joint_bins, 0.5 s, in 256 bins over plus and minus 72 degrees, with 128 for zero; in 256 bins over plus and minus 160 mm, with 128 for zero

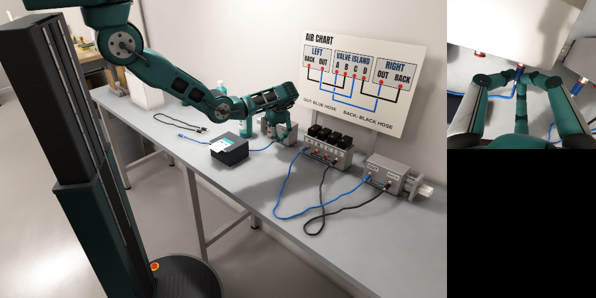R joints -19 39 55 40 -91 84, 558 240 918, 11 5 -99, 41 -91 1, 5, tips 0 -19 153, 6 3 149, -6 4 148. Torso joints 772. Base. Camera 287 -788 1575, 3 83 -55, 99 -8 -7

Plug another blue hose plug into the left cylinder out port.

128 128 127 128 128 128 45 128 101 142 157 144 147 98 146 148 128 128 128 128
